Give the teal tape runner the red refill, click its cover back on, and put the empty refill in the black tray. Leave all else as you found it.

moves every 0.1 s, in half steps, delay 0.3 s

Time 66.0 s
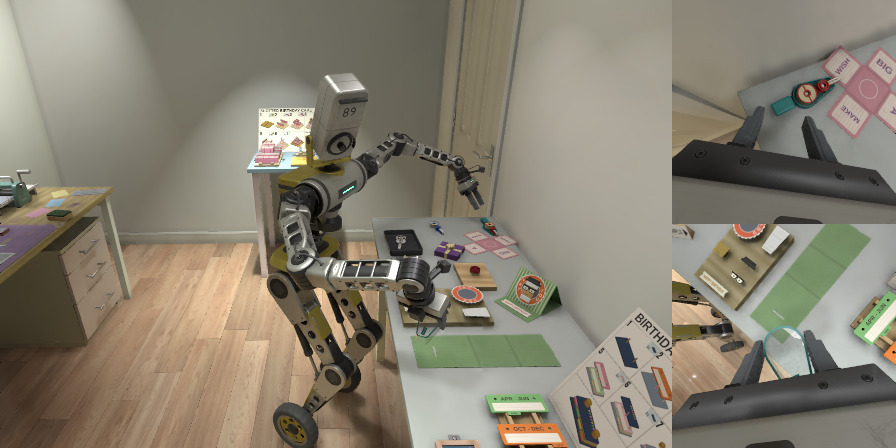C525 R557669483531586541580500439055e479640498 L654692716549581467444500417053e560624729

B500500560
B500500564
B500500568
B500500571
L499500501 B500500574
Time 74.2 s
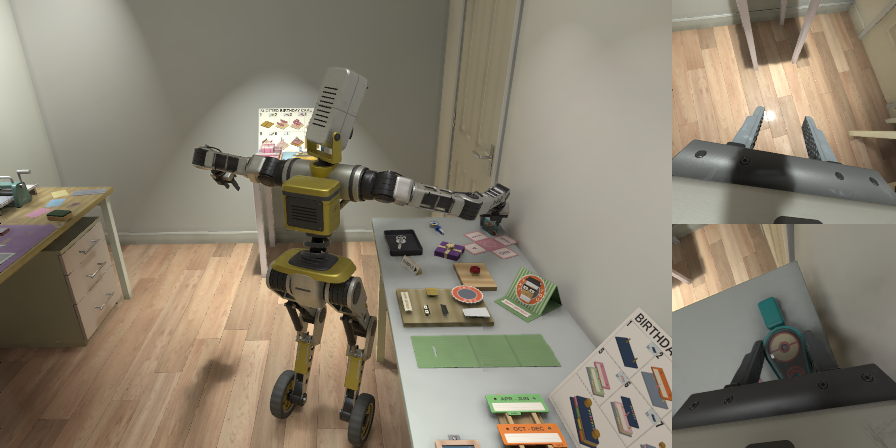C525 R662706699507586551599500486055e611650617 L370692782526581553589500455053e368624686

R499526499
R499536499
R499542499
R500546500
R500548500
hold
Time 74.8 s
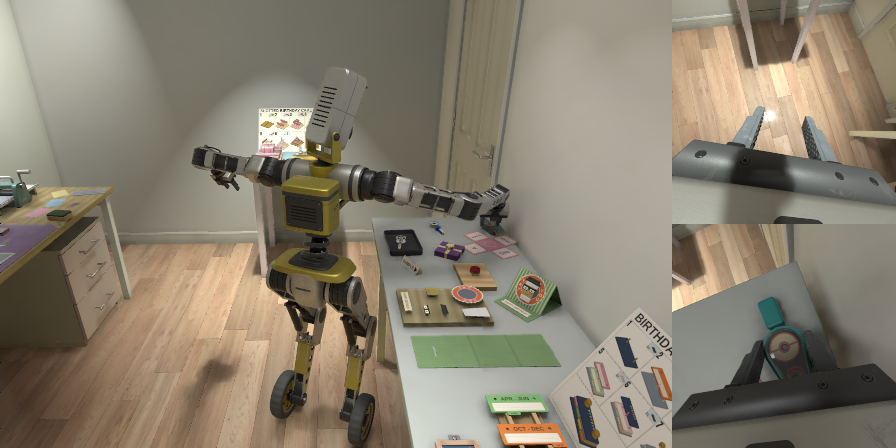C525 R662706699508586551599499486054e611650617 L369692782526581553589500455053e368624686

R499542499
R499532499
R499518499
R500504500
R500494500
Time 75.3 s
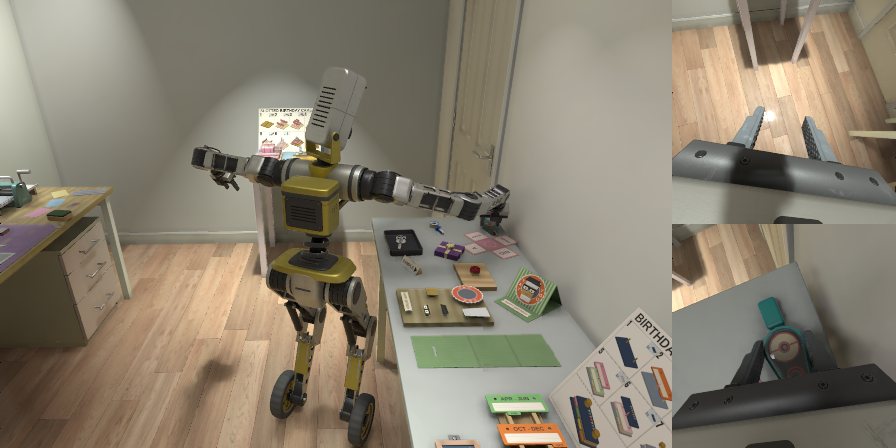C525 R662706699508585552599499486054e611650617 L369693782526581553589500455053e368624686

R499488499
R500488500
hold
hold
hold
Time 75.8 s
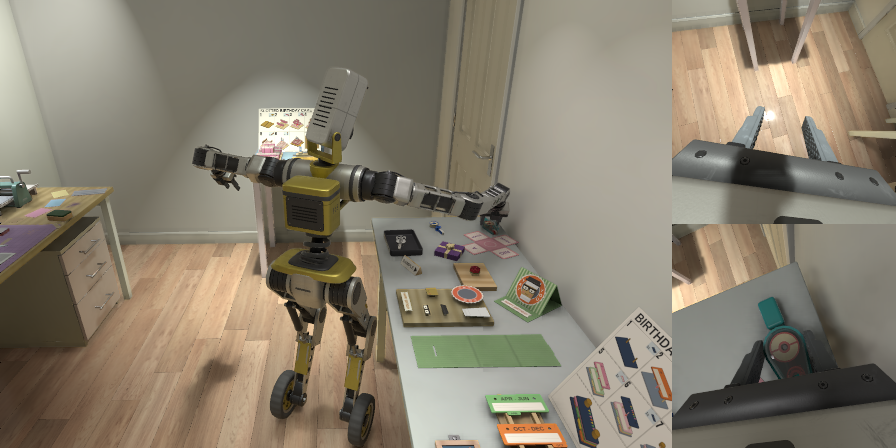C525 R662705699507586550599500486054e611649617 L370692782526581553589500455053e368625686

R500502500
R500506500
R500508500
R500508500
hold
R499502499500500500518
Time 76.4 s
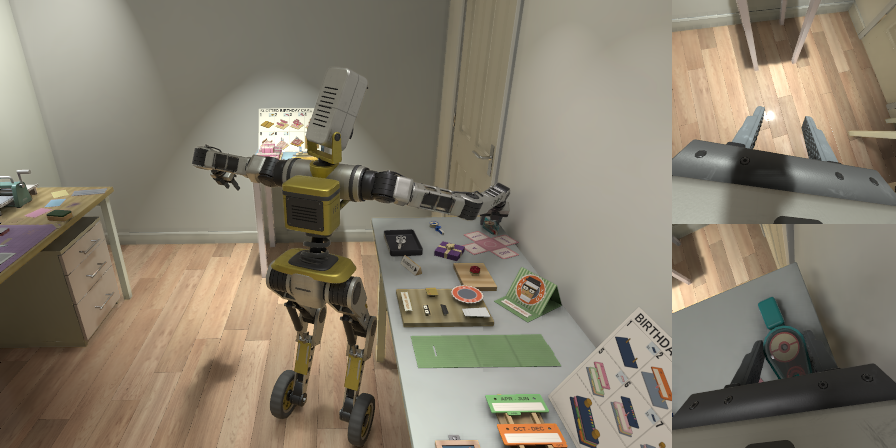C525 R662706699507586550599500486054e611649617 L370692782526581553589500455053e368624686

hold
R500500500
hold
R500498500
R500490497
R499480492
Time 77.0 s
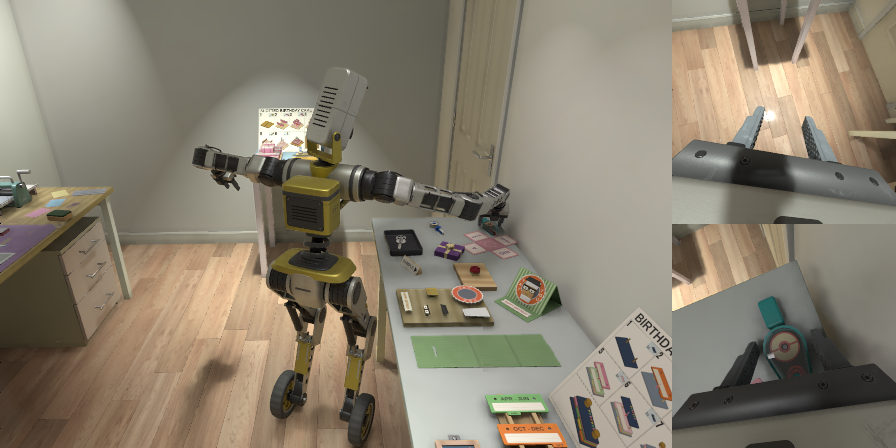C525 R662706699507586551599500486072e611650617 L370692782526581553589500455053e368624686

R498460485
R497440479
R497430473
R495432472
R496446478
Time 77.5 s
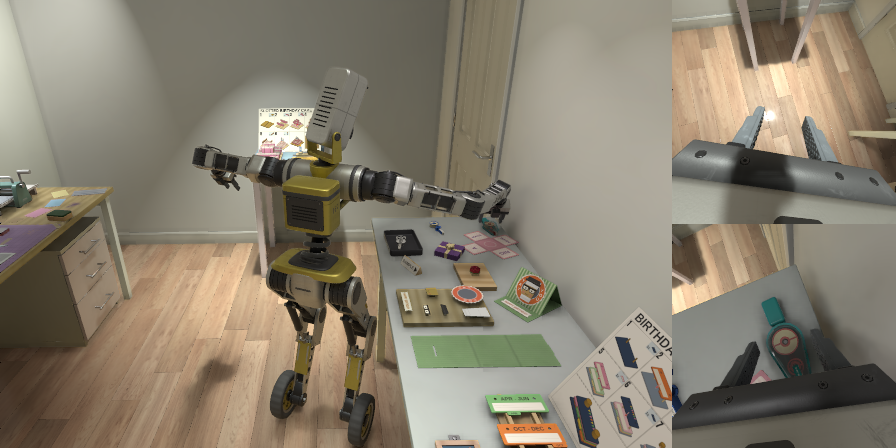C525 R662700696508586551599499486072e611648614 L370692782526581553589500455053e368624686

R498464485
R499480492
R498488496
R499492499
hold
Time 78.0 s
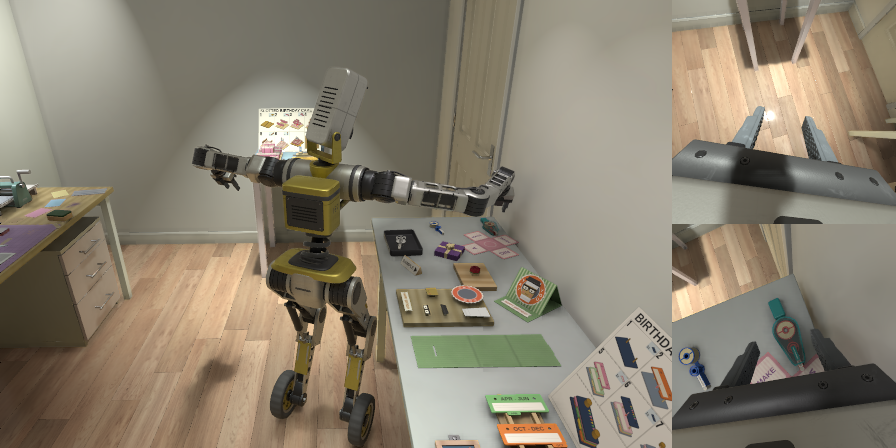C525 R661685690508586551599499486072e612641606 L370692782526581553589500455053e368624686

R501498499
hold
hold
hold
hold
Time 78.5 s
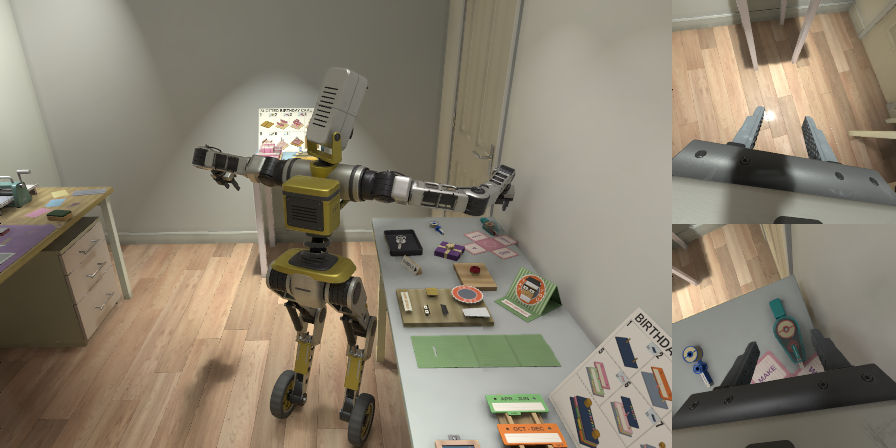C525 R661684690507586551599500486072e612640605 L370692782526581553589500455053e368624686

hold
hold
hold
hold
hold
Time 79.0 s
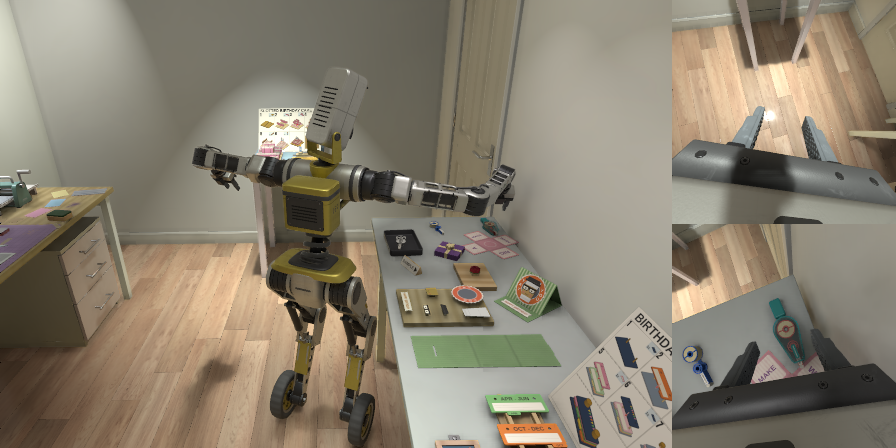C525 R661684690507586551599500486072e612640605 L370692782526581553589500455053e368624686

hold
hold
hold
hold
hold
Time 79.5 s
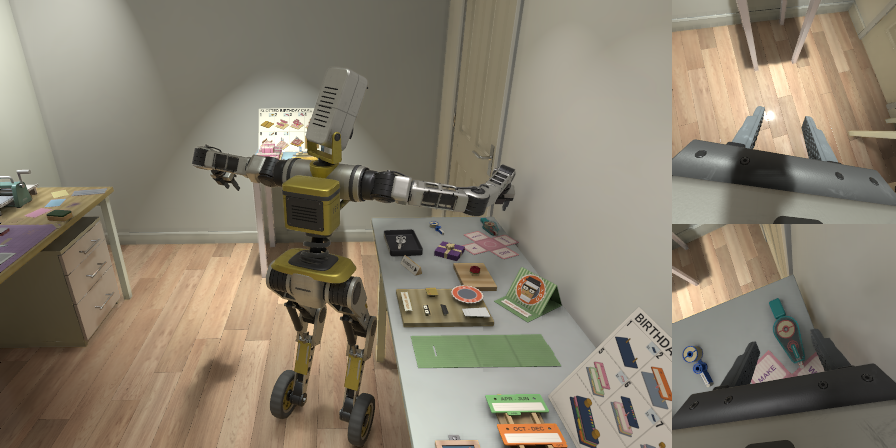C525 R661684690507586551599500486072e612640605 L370692782526581553589500455053e368624686

done
